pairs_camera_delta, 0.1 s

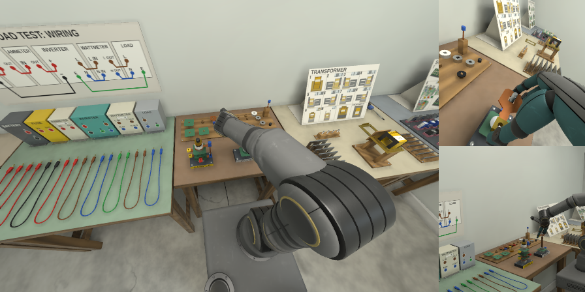R 112 -39 631, -6 26 96, 99 -11 10, 46, tips 12 -1 105, 13 78 106, 5 37 53. Base. Head -10 52. Camera 613, 0 -62 -79

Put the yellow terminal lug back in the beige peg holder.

position x=+2 y=-35 z=-16 rotation rx=+0.0 ry=-2.2 rz=-3.0 grip=-15 thumb thumb_x=+0 thumb_y=+12 thumb_z=+1 index index_x=+1 index_y=-12 index_z=+1 middle middle_x=+0 middle_y=+0 middle_z=+0 | base forward=+0 left=+0 turn_left=+0.0
